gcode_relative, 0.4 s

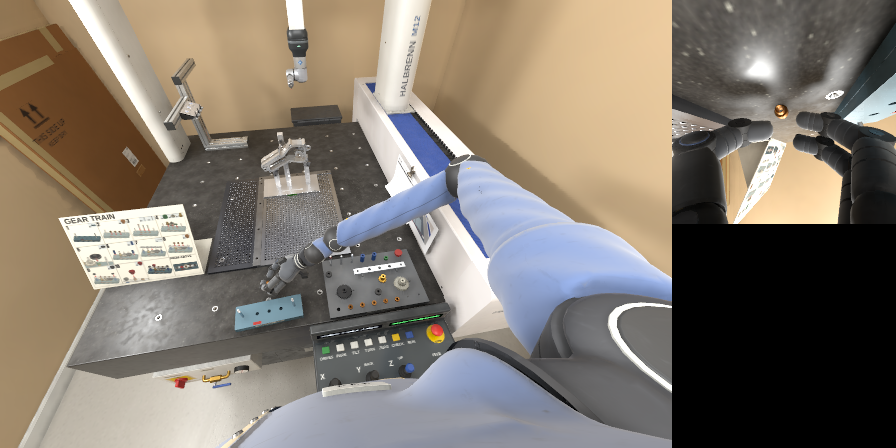R 641 111 18, 14 77 -63, -93 31 17, 25, tips 0 -25 159, 15 23 160, -15 22 160. Base. Camera 132 -29 873, 63 -18 -75, -28 -96 0

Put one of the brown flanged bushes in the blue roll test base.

G91 G1 X0.2 Y1.7 Z-0.2 A-14.7 B2.5 C-0.5 S25.0
